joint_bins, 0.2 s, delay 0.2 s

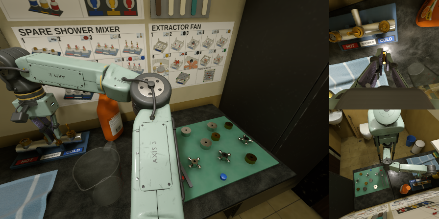R joints 16 115 -83 85 -66 99 -100, 685 267 135, -1 -1 -100, -13 -99 1, 7. Torso joints 600. Base. Head -13 34. Camera 242 -21 488, 80 -19 -57, -23 -97 0

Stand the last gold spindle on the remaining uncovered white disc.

94 125 117 83 120 134 114 0 128 128 128 128 128 128
